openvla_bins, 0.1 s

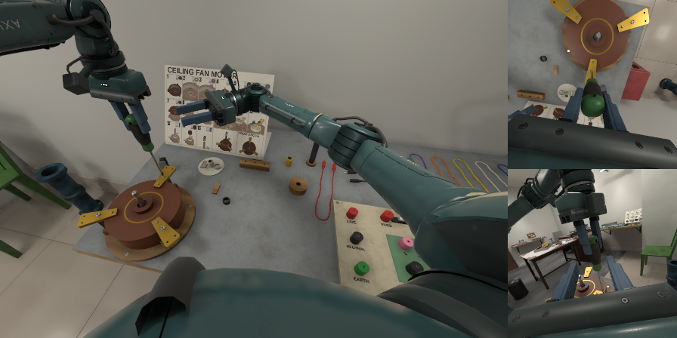R -178 -137 487, -89 32 -31, -45 -65 62, 48. L -277 -102 454, 0 70 72, -96 -20 19, 32. Base. Head -18 46. Camera 506, 0 -70 -72

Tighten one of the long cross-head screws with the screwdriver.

128 128 128 128 128 128 112 128 128 128 128 96 95 1 128 128 128 128 128
